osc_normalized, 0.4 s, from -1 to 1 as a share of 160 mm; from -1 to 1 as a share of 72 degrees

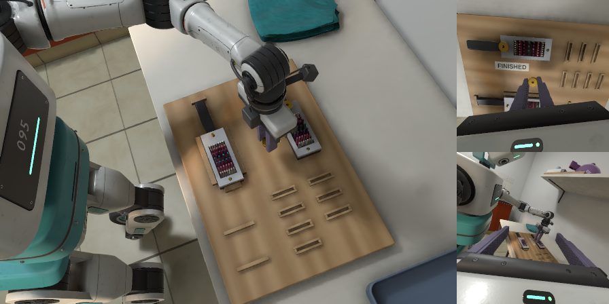R 290 -302 332, 26 96 -7, 93 -24 27, 128. L 527 84 89, 1 0 -100, 47 -88 0, 22. Camera 486 -292 849, -6 43 -90, 99 -7 -10

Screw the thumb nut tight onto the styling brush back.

[0.000, 0.000, 0.000, 0.000, 0.000, 0.000, -1.00, -0.373, 0.122, 0.026, 0.003, -0.001, 0.399, 0.80]
